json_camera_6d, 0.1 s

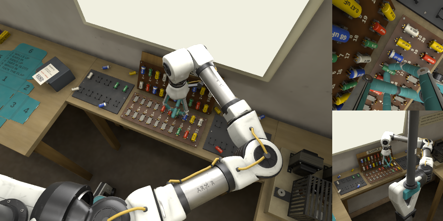R 51 2 940, 6 50 86, -41 80 -43, 36, tips 0 53 154, 9 3 201, -9 3 200. Base. Camera 873, -2 -47 -88
{"arm": {"position": [0.051, 0.002, 0.940], "rotation": [0.909, 0.331, -0.254, -0.413, 0.801, -0.433], "gripper": 0.036, "thumb": [0.000, 0.053, 0.154], "index": [0.009, 0.003, 0.201], "middle": [-0.009, 0.003, 0.200]}, "base": [0.000, 0.000, 0.000]}

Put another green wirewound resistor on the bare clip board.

{"arm": {"position": [0.051, 0.006, 0.948], "rotation": [0.905, 0.339, -0.258, -0.421, 0.806, -0.417], "gripper": 0.021, "thumb": [0.000, 0.053, 0.154], "index": [-0.005, 0.001, 0.195], "middle": [0.005, 0.001, 0.195]}, "base": [0.000, 0.000, 0.000]}
